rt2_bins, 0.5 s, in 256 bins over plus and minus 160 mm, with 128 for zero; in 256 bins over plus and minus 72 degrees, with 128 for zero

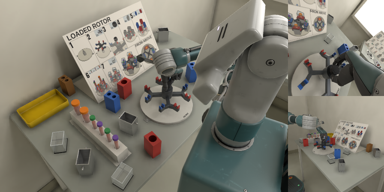R 344 -392 908, 0 0 -100, 5 -100 0, 29, tips 13 23 124, 24 67 125, 7 67 125, -10 43 56, -22 42 51. Base. Camera 74 310 1583, 34 -62 -71, -88 -48 -1

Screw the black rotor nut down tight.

0 128 128 127 129 128 214 130 128 120 128 128 136 128 128 137 128 128 127 131 128 127 130 128 128 128
